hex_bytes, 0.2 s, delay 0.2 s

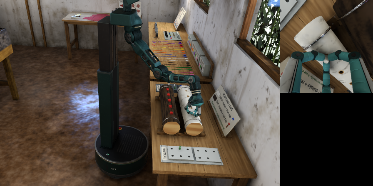R 408 931 1293, 0 100 0, -35 0 94, 10, tips 0 -13 136, 11 6 136, -12 7 136. Base. Camera 1063, 2 51 86, 100 -5 0

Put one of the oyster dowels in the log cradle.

800800800800800800D688007BB80C83B81E8087C782080C800800800
